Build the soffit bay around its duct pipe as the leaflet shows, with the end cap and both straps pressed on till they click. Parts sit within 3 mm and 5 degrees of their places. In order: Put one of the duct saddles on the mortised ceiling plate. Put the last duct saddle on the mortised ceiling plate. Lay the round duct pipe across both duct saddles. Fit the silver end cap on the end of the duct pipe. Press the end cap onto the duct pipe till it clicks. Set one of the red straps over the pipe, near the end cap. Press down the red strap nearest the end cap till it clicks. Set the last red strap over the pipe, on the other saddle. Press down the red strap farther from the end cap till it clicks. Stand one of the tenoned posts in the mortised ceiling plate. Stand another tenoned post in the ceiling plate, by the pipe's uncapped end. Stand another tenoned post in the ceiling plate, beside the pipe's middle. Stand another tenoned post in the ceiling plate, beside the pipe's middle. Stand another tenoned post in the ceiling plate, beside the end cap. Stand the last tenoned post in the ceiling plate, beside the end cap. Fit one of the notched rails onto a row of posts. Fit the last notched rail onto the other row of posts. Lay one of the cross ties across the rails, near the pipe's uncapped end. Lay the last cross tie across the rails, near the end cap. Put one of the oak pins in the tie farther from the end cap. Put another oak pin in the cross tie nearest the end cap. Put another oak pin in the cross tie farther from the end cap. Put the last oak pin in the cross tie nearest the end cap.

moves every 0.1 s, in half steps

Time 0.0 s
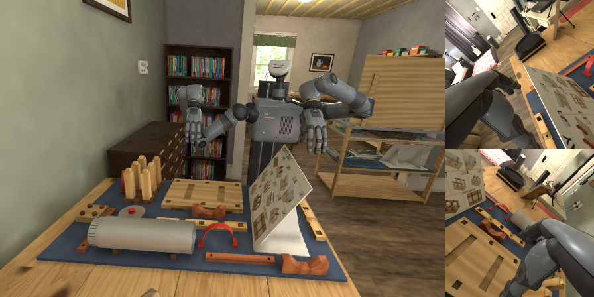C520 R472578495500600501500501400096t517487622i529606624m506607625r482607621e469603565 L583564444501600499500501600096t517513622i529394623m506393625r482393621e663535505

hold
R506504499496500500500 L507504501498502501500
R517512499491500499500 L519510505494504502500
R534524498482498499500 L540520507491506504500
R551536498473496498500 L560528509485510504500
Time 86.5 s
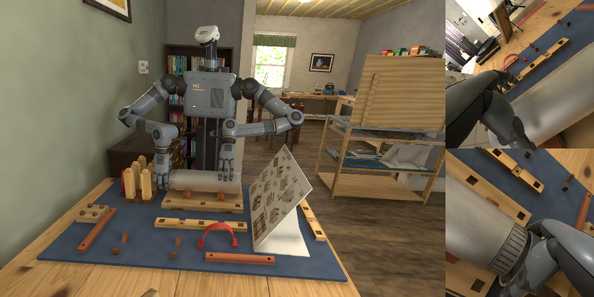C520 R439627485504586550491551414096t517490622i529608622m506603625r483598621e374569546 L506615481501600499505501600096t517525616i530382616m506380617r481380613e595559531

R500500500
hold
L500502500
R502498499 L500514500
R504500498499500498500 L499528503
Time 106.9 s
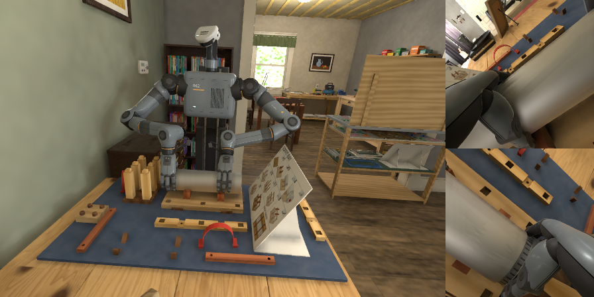C520 R446627482502587550497550413094t515493623i529604624m506603624r483598621e378572542 L505630482501600499505501600096t513505623i530388618m506394624r482390619e591565532

Rt500521502i499484504 Lt503473503i500511504
hold
hold
Rt499516502i500489503m500490501
Rt500505501i500496501m500497500
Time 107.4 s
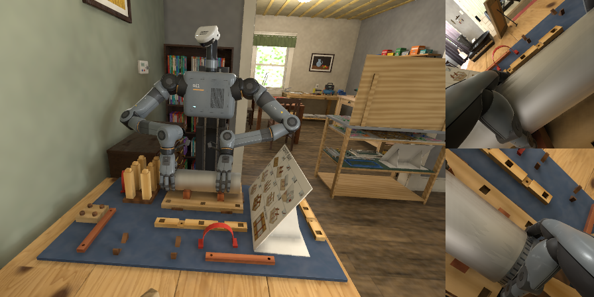C520 R446627482502587550497550413094t515492623i529603625m506604624r483598621e378572542 L505630482501600499505500600096t513505623i530388618m506394624r482390619e591565532

Rt500499500i500501500m500501500r500501500
Rt500499500i500501500m500501500r500502500
Rt500499500i500501500m500502500r500503500 Lt502472503i500511504
Rt500499500i500502499m500502500r500503500
Rt501495498i501505497m500505498r499507500
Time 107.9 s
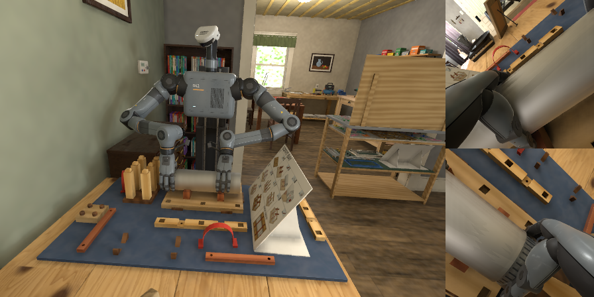C520 R445627482502587550497550413096t515489622i529606623m506606624r483601621e378571542 L504630482501600499505501600096t512506623i530388618m506394624r482390619e591565532

Rt501491496i501509495m500507497r499511498
Rt501493498i501511494m500504499r499508498
Rt501497499i501511493m500501500 Lt501472503i500511504
Rt501501500i501505497
R497500499i500496501 Li500511504
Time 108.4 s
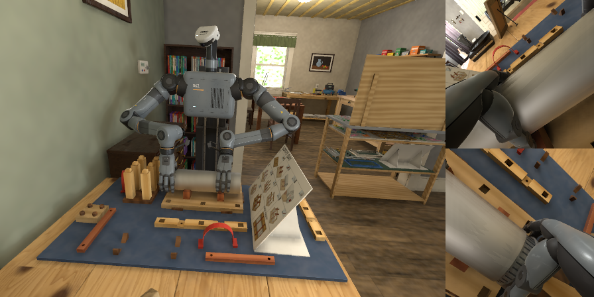C520 R445627483502587550497550414096t517483620i530616618m506611623r482611619e378571542 L504630482501600499505500600096t512506623i530388618m506394624r482390619e591565532

R493500499 Li500511504
R488500498 Li500511504
R488500498i500498501 Li500511504
R493500499 Li500511504
Li500511504
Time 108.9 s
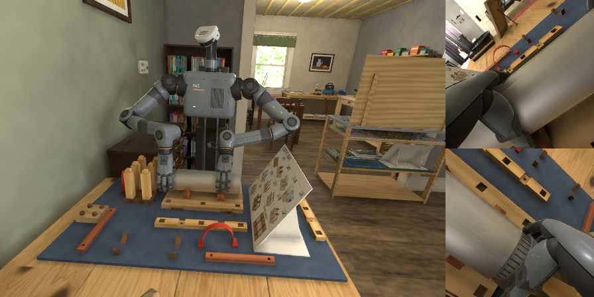C520 R443627482502587550497550414096t517483619i530610621m506611623r482611619e377571543 L504630482501600499505500600096t512506623i530388618m506394624r482390619e591565532

Li500511504
Li500511504
Rt500501501i500498501m500497501r500497502 Li500511504
R496500500t500507504i499493504m500491502r501492502e495492498 Li500511504
R494500501t500511504i499489504m500488502r501488502 Li500511504
Rt500512503i500499500m500490501r501489500 Li500511504
R498502501t500506502i500498501m500496500r500495500 Li500511504
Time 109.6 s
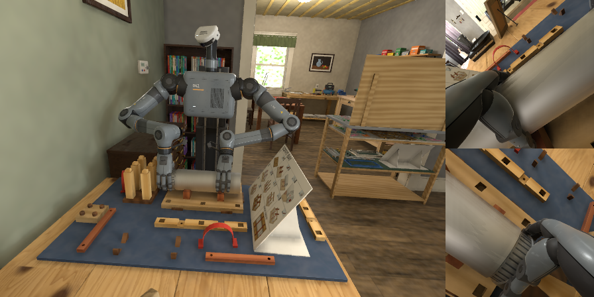C520 R443626483502587550497550413096t517486621i529606623m506604624r483598621e376570543 L504630482501600499505500600096t512506623i530388618m506393624r482390619e591565532

Rt500519505i499491503m500492501 Lt501472503i500511504
Rt501531506i499482505m500488501r500501500 Li500511504r501503501
Rt501535505i499479505m500486501 Li500511504r501503501
Ri499480505 Li500511504r501503501
Rm500486501 Li500511504r501503501
R500504500501500502500 Li500511504r501503501
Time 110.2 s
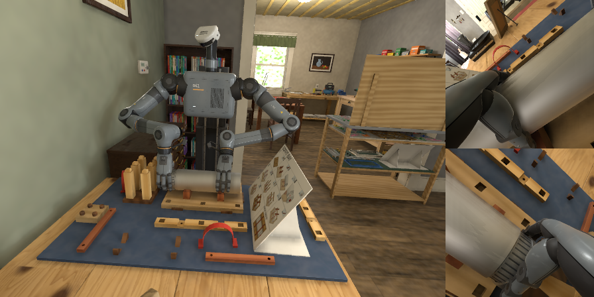C520 R442626482502587550497550413096t515491623i529606624m506603624r483598621e376570543 L504630482501600499505500600096t511506623i530388618m506393624r482390619e591565532

R503502501500498504500 Li500511504r501503501
R506500499501496508500 Li500511504r501503501
R509500501501494508500t504533504 Li500511504r501503501
R511500500501494508500 Li500511504r501503501
R513500499500494511500 Li500511504r501503501
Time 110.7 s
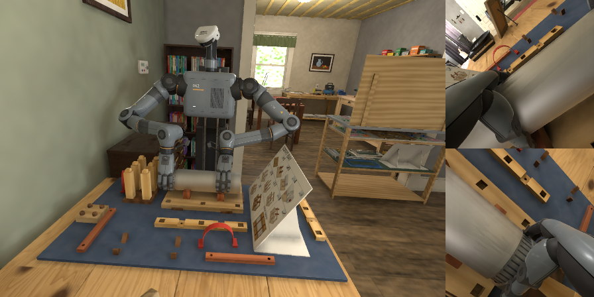C520 R443626482495586550497550413096t515490623i529605624m506603625r483598621e378570540 L504630482501600499505501600096t511506623i530388618m506393624r482390619e591565532

R513500499500494511500 Li500511504r501503501
R513502501 L496506500i500511504r501503501
R512502502501498502500 L494506501i500511504r501503501
R511502500t505533504 L489506500i500511504r501503501
R513502499 L487506501i500511504r501503501
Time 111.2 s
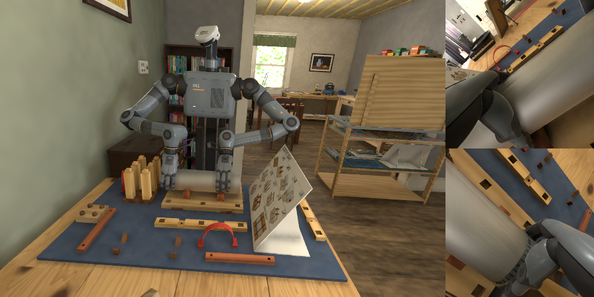C520 R446626482489586550496550413096t515490623i529605624m506603625r483598621e380571537 L504630482502600499504501600096t510506623i530388618m506393624r482390619e590566531

R513502501 L487506501i500511504r501503501
R512502502 L486506502t504473503i500511504r501503501
R509502501501498497500
Rt507533504 Lt508472503i500511504
hold
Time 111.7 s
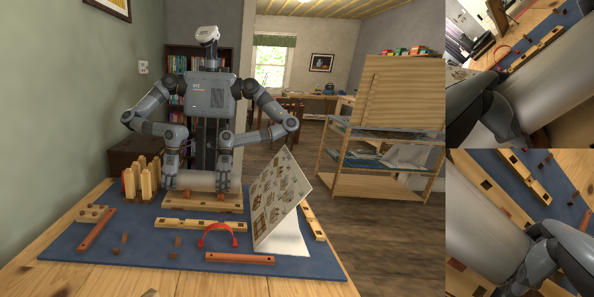C520 R446626482489586550496550413096t515490623i529604624m506602625r483598621e381571536 L504630482501600499503501600096t510505623i530388618m506393624r482389619e590566532

L486504502
hold
hold
R503502503t503517504i499491503m499494501 L494504501
R499502503t499500500i500501500m500500501 L502504499
R499502503t500499500m500501500r500501500 L502506499
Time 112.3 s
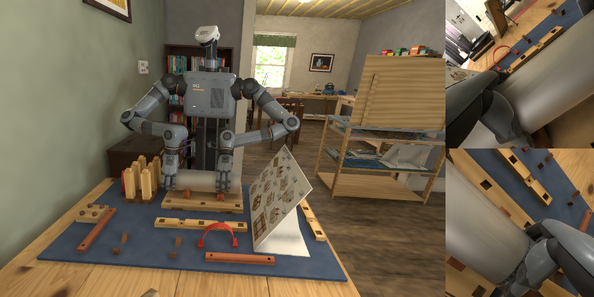C520 R446626482489586550496550414096t515487622i529606624m506603625r483598621e381571536 L504630482501600499505501600096t512505623i530388618m506393624r482390619e591566532

Ri500501500m500502500r500502500 L500506500
Rt501500500i500501500m500502500r500503500 Lt503473503i500511504r500502501
Rt500499500i500502499m500503500r500504500
Rt501492496i501506496m500507497r499512498
Ri501507495 Lt502472503i500511504
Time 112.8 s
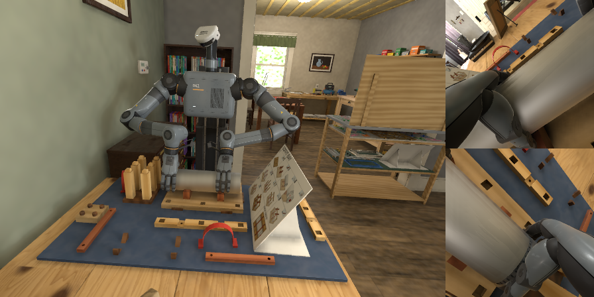C520 R446626482490586550497550414096t516482619i529610622m506609623r482608620e381571536 L504630482501600499505501600096t513506623i530388618m506393624r482390619e591565532

R494502502500502496500i501507494m500504498
R488504503499504494500t501500501i500503497
R483506505499506492500t501502501i500499501 Lt501472502i500511504r501503501
R481508506500506489500i500496503 Li500511504
R485506504500506489500t500501500 Lt501473502i500511504
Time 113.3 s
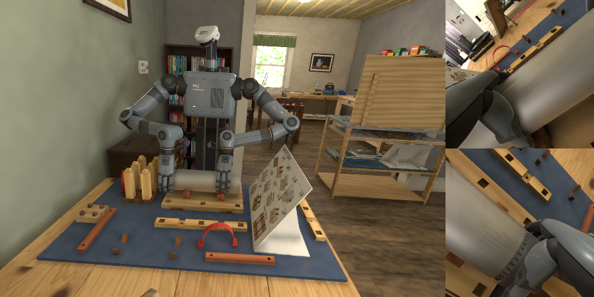C520 R443628483498586550497550414096t517482619i530612620m506611622r482612619e377570541 L504630482501600499505501600096t512504623i530388618m506393624r482390619e591566532

R486506504501504491500t500501500 Lt500474502i500512504
Li500512504r501503501
R496500500499502498500 Li500511504r501503501
R500500500 Li500511504r501503501
Li500511504
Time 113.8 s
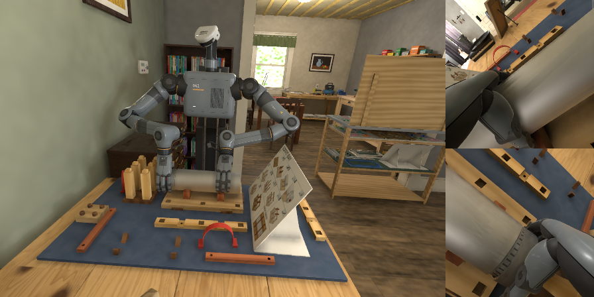C520 R442628484502587550497550413096t517482619i530611621m506611622r482612619e375570544 L504630482501600499505501600096t511505623i530389618m506393624r482390619e591566532

Li500511504
Li500511504
R497500499t500505503i500496503m500495503r501492502 Li501511504
R493500499t500510504i499491504m500489502r501487502 Lt500473502i501511504m501512501
R491500499t500511504i500501500m500488502r501488501 Li501511504m501512501r501502501
Rt500499500i500502499m500489501r501490500 Li501511504m501512501r501502501
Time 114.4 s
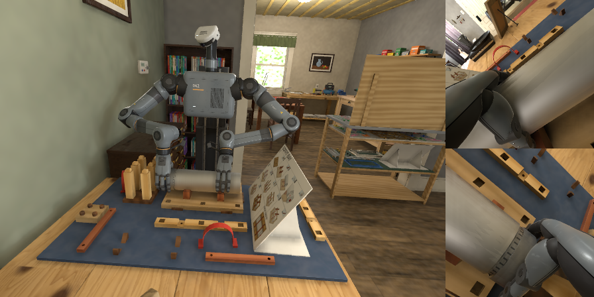C520 R440628484502587550497550413096t517488622i530611621m506600625r483599621e375570545 L504630482501600499504501600096t511505623i530389618m506393624r482390619e591566532

Rm500489500 Li501511504m501512501r501503501
R500502500t500508502i499489504m500499500r500502500 Li501511504m501512501r501503501
Rt500524504i499483505m500499500 Lt500473502i501511504m501512501r501503501
Rt501535505i498479506m500497501 Li501511504m501512501r501503501
Ri499480505m500495500 Li501511504m501512501r501503501
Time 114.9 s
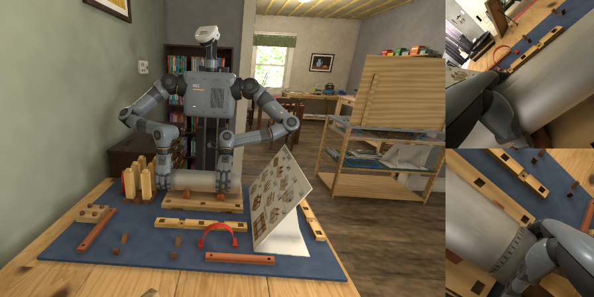C520 R440627484502587550497550413090t514494624i529609622m506593625r483599621e375569545 L504630482501600499504501600096t511504623i530388618m506393624r482390619e590566532

Rt503531505 Lt499473502i501511504m501512501r501503501
R503504503503502501500t503525500i498479504m500491499r500497500 Li501511504m501512501r501503501
R506502504502506506500t502516498i499480502m500491499r501491500 Lt501473503i501511504m501512502r501503501
R507502506501510508500t502513497m500492499r501491500 Li501511504m501512502r501503501
R507502506501512508500t504524490i497464496m500477497r501489500 Lt502473503i501511504m501512502r501503501
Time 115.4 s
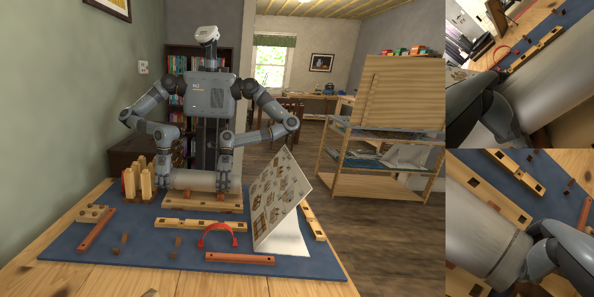C520 R440628483502587549491549414049t513521625i528594626m506581624r484590621e376570544 L504630482501600499504501600096t509506623i530389618m506393624r482389619e591566532

R511502506502510506500t505517494i498471498m500482499r501487500 L498506501i501511504m501512501r501503501
R515502504t506511497i498479499m500489500r501485500 L494506501t503472503i501511504m501512501r501503501
R519502505t507507499i498483499m500500501r501484500 L490506502i501511504m501512501r501503501
R521502504t507505499i498485499m500503501 L487506501t505473503i501511504m501512501r501503501
R524502505t506504499i499485499 L486506502t509473503i500511504
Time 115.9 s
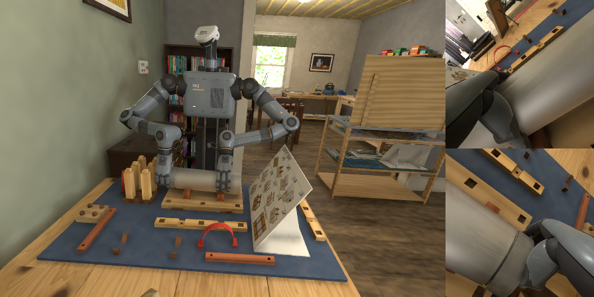C520 R441628483503587550487550414044t510517623i527589625m506567624r485569621e377571543 L504630482501600499504501600096t506505622i530389619m506393624r482389618e590566532

R526502504t506503500 L483506501
Rt507503501i499487500m500501501 L481506502
R524502505t508503501i499488500m500501500
Rt509503501m500501500
Ri499489500
Rt509502501m500501500
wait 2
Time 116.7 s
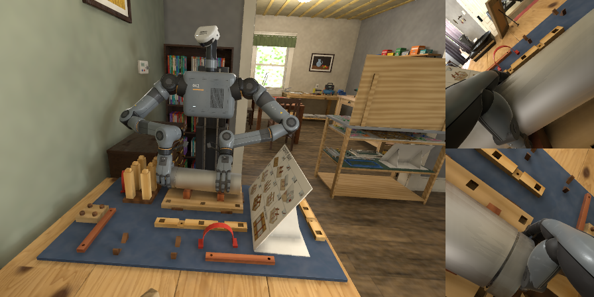C520 R442628483504587550488550414047t508515622i527588625m506570624r485569621e377571544 L504630482501600498504501600096t506505622i530389619m506393624r482389618e590566532

R511502506t505501501i499495500 L492504501
R505502507t500501500i500501500 L501504502
R504502505t500499500m500501500r500501500
R504502505t500498500i500501500m500502500r500502500
Rt501497500i500501500m500503500r500503500 L498506501
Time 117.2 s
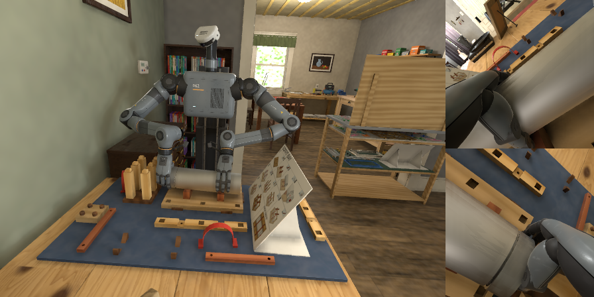C520 R442628483503586550488550414050t506514622i528591624m506571624r485570621e377571543 L505630482501600499506501600096t509505623i530389619m506393624r482389618e591566532

R502502504499498503500t501496500i500502500m500503500r500504500 Lt505473503i500511504m500512501
R499502503500496500500t505489500i501507500m500512500r499512500
R499502503500494500500t507483500i501510500m500521500r498521500
R498500501500494500500t511478500i502516497m500523500r498520501 Lt503473503i500511504
R498500501499496498500t510479498i502515494m500521500r498522500
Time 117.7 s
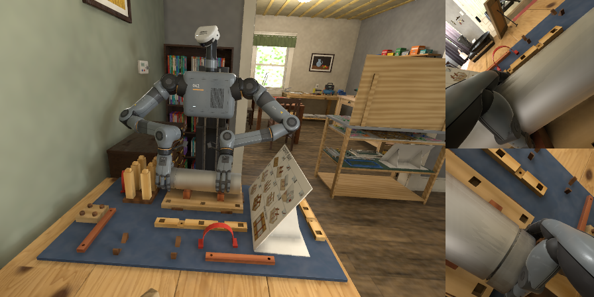C520 R441628484502586550491550414091t513493623i529607623m506595625r483593622e376571544 L504630482502600499505501600096t510505623i530389619m506393624r482390619e591566532

Rt511476493i502516491m500519498r498517498 Lt502473503i500511504
Rt509478489m500516496r498516496 Li500511504
Rt508484491i501508494r499512496 Li500511504
Rt503495495i500503498 Lt502473503i500511504m501512501r501502501
Rt496507504i500499501m500502499 Lt501473503i500511504m501512501r501502501
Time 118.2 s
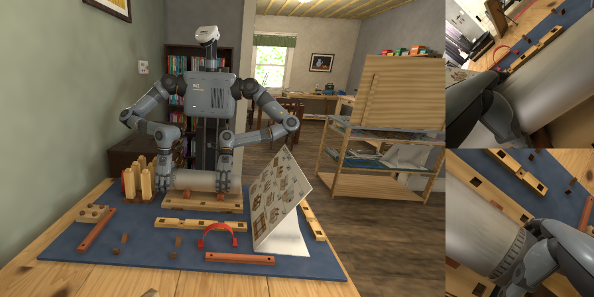C520 R441628484502587550492550414096t523469612i531621614m506614621r481614617e376571544 L504630482502600499505501600096t509505623i530389619m506393624r482389619e590566532

R498500501t494510505i500497502 Li500511504m501512501r501502501
Rt495509504i500496503 Lt500473502i501511504m501512501r501503501
Ri500496503 Li501511504m501512501r501503501
Ri499495503 Li501511504m501512501r501503501
Lt500474502i501512504m501513501r501503501
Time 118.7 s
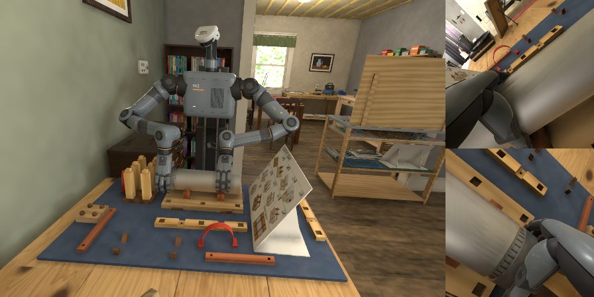C520 R441628484502587550492550414096t517479618i530614618m506615621r481615617e376570544 L504630482502600499504501600096t509504623i530389619m506393624r482389619e590566532

Ri500498501 Li501512504m501513501r501503501
Lt499474502i501512504m501512501r501503501
Li501511504m501512501r501502501
Li501511504m501512501r501502501
R503502501500498500500 Li501511504m501512501r502502501
R507502501499496498500 Li501511504m501512501r502503501
R509502501501496497500 Lt499474502i501511504m501512501r502503501
R508502503501496497500 Li501511504m501512501r502503501
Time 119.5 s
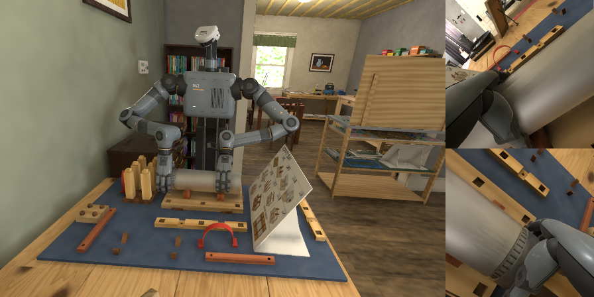C520 R442628484502587550494550414096t517479618i530613619m506615621r481615617e376571544 L504630482502600499504501600096t508505623i530389619m506393624r482389619e590566532

R508502503499496498500 Li501511504m501513501r502503501
R507502501499496498500 Li501511504m501512501r502503501
R504502500 Lt499474502i501511504m501512501r502503501
Li501512504m501513501r502502501
Lt498474502i501512504m501513501r502502501
Li501511504m501513501r502503501
Rt500503502i500498502m500497502r500495502 Li501511504m501513501r502503501
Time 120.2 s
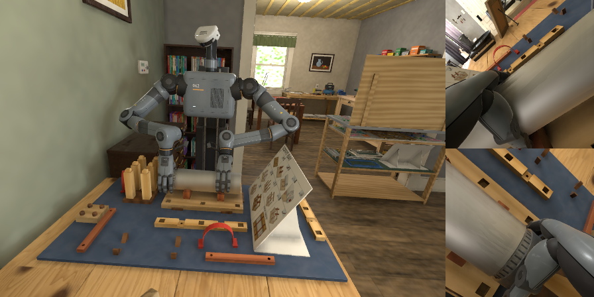C520 R443629485502587550497550413096t517479618i530613619m506615621r481615617e376571544 L504630482502600499504501600096t507505623i530389619m506393624r482389618e590566532

R503500501t500508505i499492505m500491504r501490504 Li501511504m501513501r502503501
R504500500t499512505i499487505m500487503r501487503 Li501511504m501513501r502503501
Rt500498499i500497501m500488502r501489502 Li501511504m501513501r502503501
Rt500490495i500499500m500490501r501490500 Li501511504m502513501r502502501
Rm500488501r501489500 Li501511504m502513501r502502501
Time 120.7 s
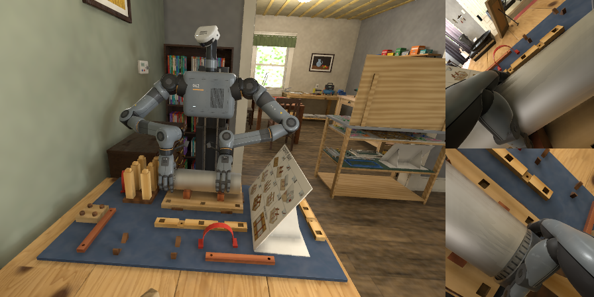C520 R444629485502587550497550413096t517479618i529609622m506599625r483599621e377571544 L504630482502600499504501600096t507505623i530389619m506393624r482389618e590566532

Rt500499499i500496501m500499500r500501500 Li501511504m502513501r502503501
Li501511504m502513501r502503501
Rt500505503i500496502m500504500r500505500 Li501512504m502513501r502503501
Rm500501500 Li501512504m502513501r502502501
Ri500496502 Li501512504m502513501r502503501
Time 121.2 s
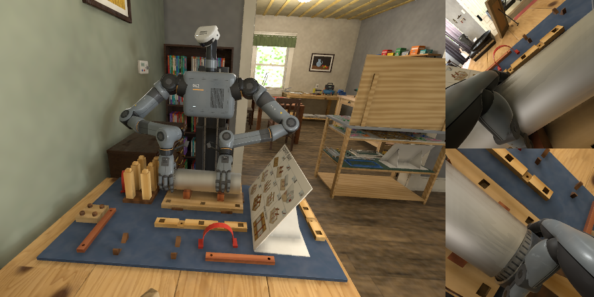C520 R444629485502587550497550413096t517478618i529608622m506598625r483599621e377571544 L504630482502600499504501600096t507505623i530389619m506393624r482389618e590566532

Ri500495502 Li501511504m502513501r502503501
Rt500499499 Li501511504m502513501r502503501
Li501511504m502513501r502502501
Rt500501500i500497501 Li501511504m502513501r502502501
Rt500502501i500498501 Li501511504m502513501r502503501
Rt500501501i500499500 Li501511504m502513501r502503501
Rt501500500i500499500m500501500 Li501511504m502513501r502503501
Rt500500499i500500499m500502500r500502500 Li501511504m502513501r502502501
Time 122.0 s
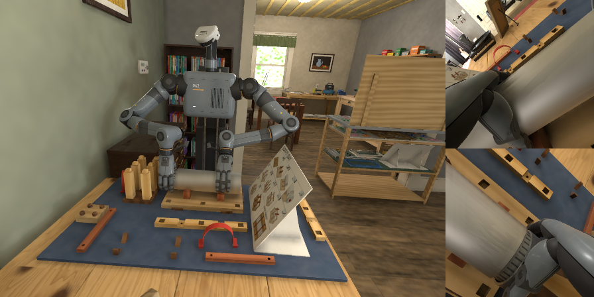C520 R444629484502587550497550413096t516475617i529608622m506599625r483599621e377571544 L504630482502600499504501600096t507505623i530389619m506393624r482389618e590566532

Rt500499498i500502499m500503500r500503500 Lt498474502i501512504m502513501r502502501
Rm500502500 Li501512504m502513501r502503501
Li501512504m502513501r502503501
R501500502t500500499 Li501511504m502513501r502503501
R500496504 Li501511504m502513501r502503501
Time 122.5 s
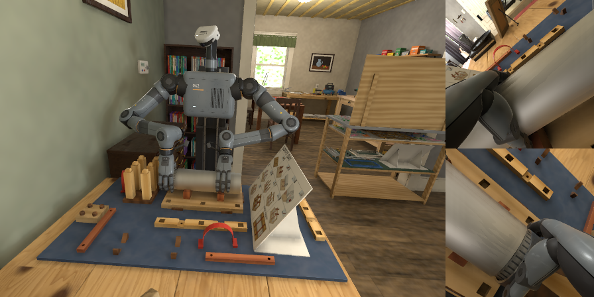C520 R444628485502587550497550413096t516473614i530611621m506601625r482602621e377571544 L504630482502600499504501600096t507505622i530389619m506393624r482389618e590566532

R500496504 Li501511504m502513501r502503501
R500496504i500499500 Lt499474502i501511504m502513501r502502501
Li501511504m502513501r502502501
R501496502 Li501511504m502513501r502503501
Ri500498501 Li501511504m502513501r502503501
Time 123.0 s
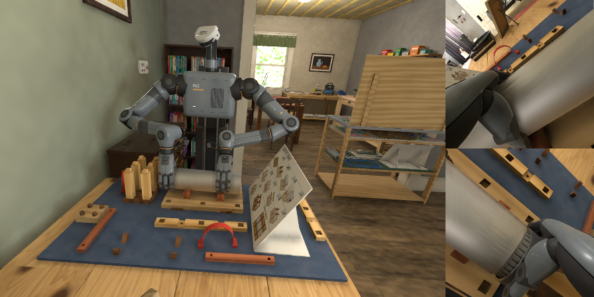C520 R444628486502586550497550414096t516474614i530611620m506601625r482602621e376571545 L504630482502600499504501600096t506505622i530389619m506393624r482389618e590566532

Li501511504m502513501r502503501
Rt500497499i500501499m500503500r500503500 Li501511504m502513501r502503501
Rt500492495i501511492m500513496r499512496 Li501511504m502513501r502503501
Ri501511492m500514494r499515494 Li501512504m502513501r502503501
Rt501495496i501509493m500515491r498516491 Li501512504m502513501r502502501
Rt501499499i500503498m500511493r499511493 Li501512504m502513501r502502501
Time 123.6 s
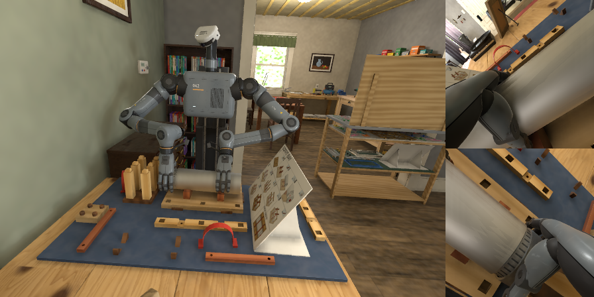C520 R444627486502587550497550413096t516466609i531621613m506616619r481617615e376571545 L504630482502600499504501600096t506505622i530389619m506393624r482389618e590566532

Rt500502501 Lt500474502i501511504m502513501r502503501
Rt500503503i500500501 Li501511504m502513501r502503501
Rt500502503 Li501511504m501513501r502503501
Li501511504m501513501r502503501
R500498500t500501502 Li501511504m501513501r502503501
R500494500 Li501511504m501513501r502502501
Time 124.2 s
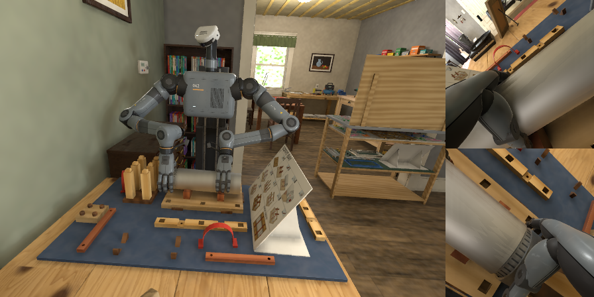C520 R444627486502587550497550413096t517469612i531622613m506623615r480623611e376571545 L504630482502600499504501600096t506504622i530389619m506393624r482389618e590566532

R500494500t500501501 Li501512504m501513501r502502501
Li501512504m501513501r502503501
Li501511504m501513501r502503501
Li501511504m501513501r502503501
Li501511504m501513501r502502501
Li501511504m501513501r502502501
Rt500503502i500496503m500498502r500497502 Li501511504m501513501r502503501
R500502500t500510504i499491506m500492506r501491506 Li501511504m501513501r502503501
R498502501t500513506i499487508m500488508r501488508 Li501512504m501513501r502503501
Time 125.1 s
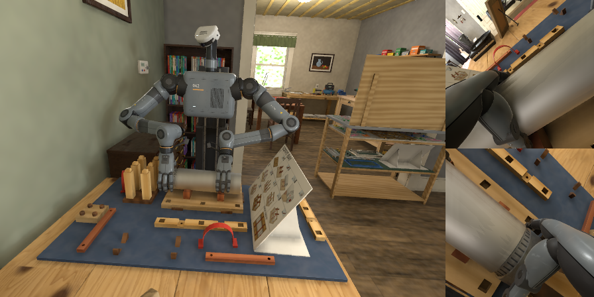C520 R444627486502587550497550413096t517473615i530618616m506620617r481620613e376571545 L504630482502600499504501600096t506504622i530389619m506393624r482389618e590566532

R498502501i499487507m500487507r501488507 Li501512504m501513501r502503501
Rt500504502i499492504m500487504r501488505 Li501511504m501513501r502503501
Rt500501500i500502498m500488502r501488502 Lt501474503i501511504m501513502r502502501
Rt500503501m500490501r501490501 Li501511504m501513502r502502501
Rt500505502i500503498m500489500r501489500 Li501511504m501513501r502502501
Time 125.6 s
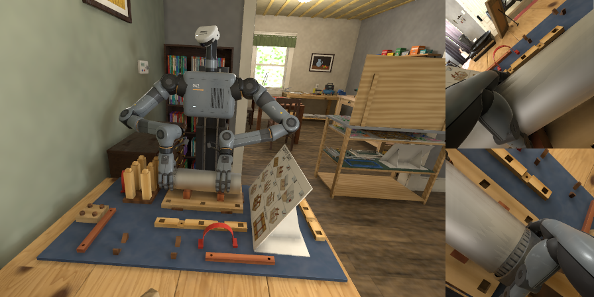C520 R443627486502587550497550413096t517484620i530612619m506600624r483600621e376571545 L504630482502600499504501600096t507505622i530389619m506393625r482389618e590566532

Rt500509504i500502499m500494500r501494500 Li501511504m501513501r502503501
Rt500509503i500502499m500495500r500495500 Li501511504m501513501r502503501
Rt500508502m500496501r500496500 Li501511504m501513501r502503501
Rt500506501 Li501511504m501513501r502503501
Rt500512502i500495502m500497500r499507500 Li501512504m501513501r502502501
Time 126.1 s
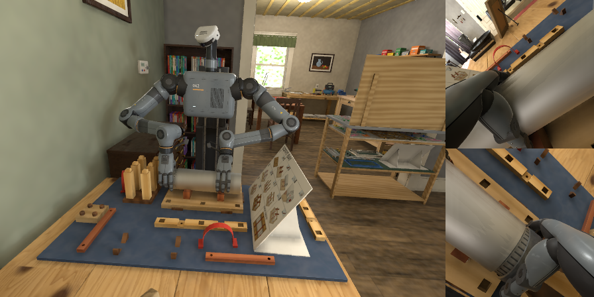C520 R443627486502587550497550413091t517495624i530615618m506591625r483591621e376571545 L504630482502600499504501600096t507505623i530389619m506393625r482389618e590566532

Rt500523502i499489504m500495499 Li501512504m501513501r502502501
Rt501533501i499484505m500492499 Li501512504m501513501r502503501
Rt502530501i499484505 Li501511504m501513501r502503501
Rt503529499i499481507m500494500r500498500 Li501511504m501513501r502503501
Ri499480507 Lt499473502i501511504m501513501r502502501
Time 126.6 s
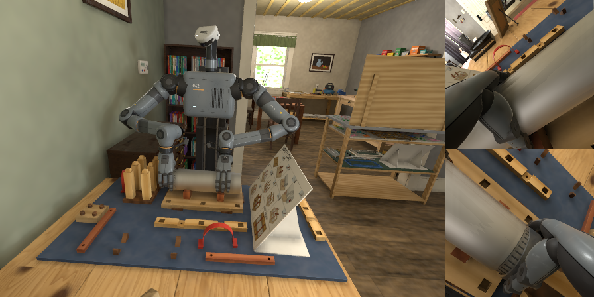C520 R443627486502587550497550413080t515503625i530614618m506584624r483598621e376571545 L504630482502600499504501600096t507505623i530389619m506393624r482389618e590566532

Ri499479507m500498500 Li501512504m501513501r502502501
Rt504529499 Li501512504m501513501r502502501
R504500498500502504500 Lt499474502i501512504m501513501r502503501
R507500497500504511500 Li501511504m501513501r502503501
R509500496501506513500 Li501511504m501513501r502503501
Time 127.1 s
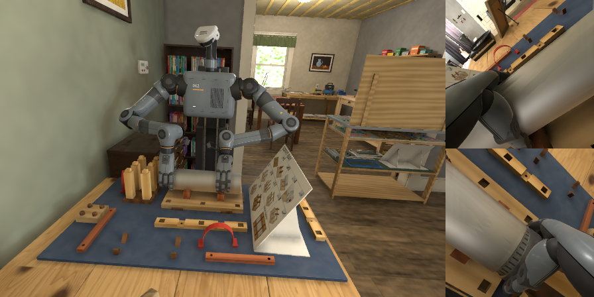C520 R444627486499587550494550414079t515502625i530614619m506583624r483597621e377571543 L504630482502600499504501600096t507505623i530389619m506393624r482389618e590566532

R509498496501506513500 Li501511504m501513501r502503501
R512498497 L496504502i501512504m501513501r502503501
R514500498 L494504502i501512504m501513501r502502501
R516500497t506529499 L490504502i501512504m501513501r502502501
R519500498 L487504501i501511504m501513501r502503501
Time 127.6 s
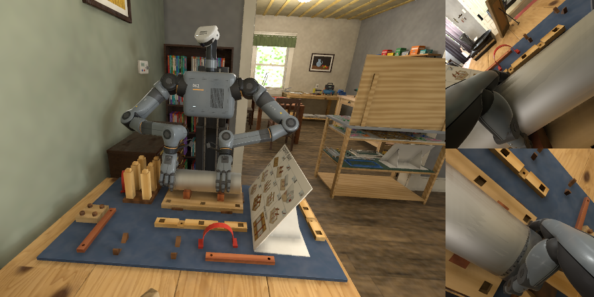C520 R445627485496586551487550414079t514502625i530613619m506583624r483597621e380572540 L504630482502600499502501600096t506505622i530389619m506393624r482389618e590567532

R521500498 L486504502i501511504m501513501r502503501
R522500499t503530499i499482506m500498500 L484504503t502474503i501511504m501513501r502503501
R522500499 Lt511473504i500510504m500512501e495498489
hold
hold
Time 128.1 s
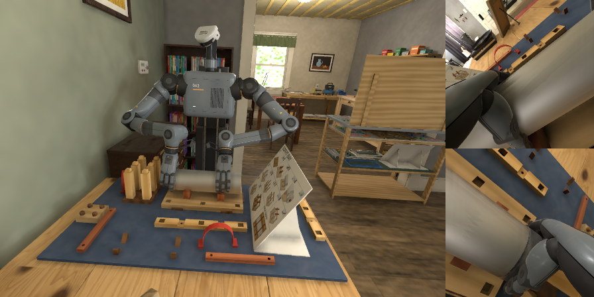C520 R446627485496586550484549414079t514502624i530613619m506583624r483597621e381573540 L504630482502600499502501600096t506505622i530388619m506393624r482389618e590566531

hold
hold
R513500501 L488504503
R507500501 L492504501
R503500501e492492497 L496504502
